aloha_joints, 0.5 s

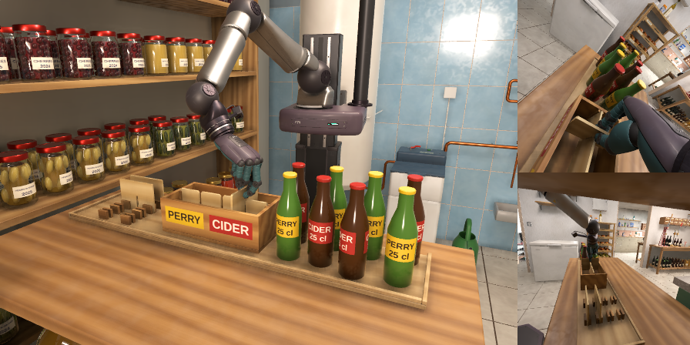R joints 31 60 27 72 17 52 -104, 622 -43 122, 3 -1 -100, 24 97 -1, 0, tips 16 36 125, 24 50 126, 6 52 125, -10 43 56, -22 41 51. Torso joints 765. Camera 1387 251 410, -91 -31 -28, -32 95 0
[0.548, 1.046, 0.471, 1.264, 0.302, 0.915, -1.821, 0.00, 0.016, 0.036, 0.125, 0.024, 0.050, 0.126, 0.006, 0.052, 0.125, -0.010, 0.043, 0.056, -0.022, 0.041, 0.051, 0.765]

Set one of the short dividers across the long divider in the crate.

[0.550, 1.034, 0.473, 1.269, 0.302, 0.920, -1.818, 0.00, 0.016, 0.035, 0.125, 0.024, 0.051, 0.126, 0.006, 0.053, 0.125, -0.011, 0.043, 0.056, -0.022, 0.041, 0.050, 0.765]
